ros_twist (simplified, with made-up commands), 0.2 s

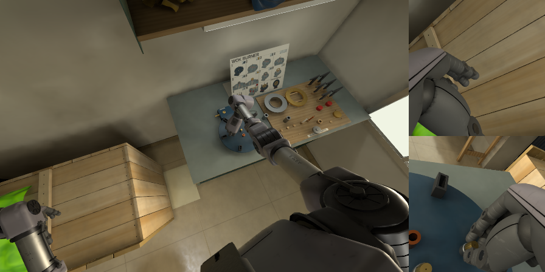R 422 -375 64, 0 0 -100, -48 88 0, 5, tips 15 35 125, 21 56 126, 5 52 124, -11 40 60, -27 38 54. L 411 524 293, -54 21 -82, -84 -13 52, 96, tips 15 12 123, 26 -105 124, 5 -106 125, -16 -106 122, -40 -102 103. Base. Camera 208 -29 943, 31 -19 -93, -53 -85 0

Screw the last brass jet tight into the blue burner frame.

right_twist: {linear: {x: 0.003, y: 0.000, z: 0.000}, angular: {x: -0.01, y: 0.00, z: -1.85}}
right_gripper: {position: 0.000}
right_thumb: {thumb_x: 0.000, thumb_y: 0.000, thumb_z: 0.000}
right_index: {index_x: 0.000, index_y: -0.006, index_z: 0.001}
right_middle: {middle_x: 0.000, middle_y: 0.000, middle_z: 0.000}
right_ring: {ring_x: 0.000, ring_y: 0.005, ring_z: -0.008}
right_little: {little_x: 0.000, little_y: 0.005, little_z: -0.004}
left_twist: {linear: {x: 0.000, y: 0.000, z: 0.000}, angular: {x: 0.00, y: 0.00, z: 0.00}}
left_gripper: {position: 0.096}
left_thumb: {thumb_x: 0.000, thumb_y: 0.000, thumb_z: 0.000}
left_index: {index_x: 0.000, index_y: 0.000, index_z: 0.000}
left_middle: {middle_x: 0.000, middle_y: 0.000, middle_z: 0.000}
left_ring: {ring_x: 0.000, ring_y: 0.000, ring_z: 0.000}
left_little: {little_x: 0.000, little_y: 0.000, little_z: 0.000}
cmd_vel: {linear: {x: 0.000, y: 0.000}, angular: {z: 0.00}}
